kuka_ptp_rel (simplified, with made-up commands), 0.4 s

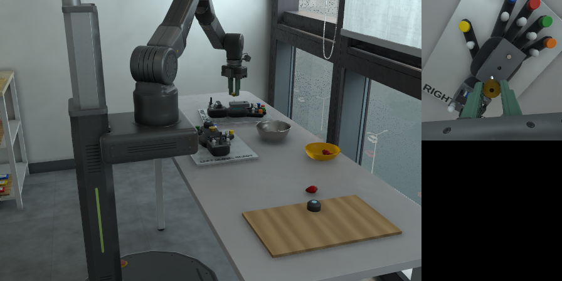R joints -53 63 63 0 54 -160, 488 461 118, 0 -1 -100, 55 -84 1, 24. Torso joints 525. Base. Camera -165 -1411 637, 26 90 -35, 96 -28 0

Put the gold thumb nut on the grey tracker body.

PTP_REL {A1 -0.13, A2 0.14, A3 0.18, A4 -0.15, A5 -0.68, A6 -0.10}
GRIP(0.0)
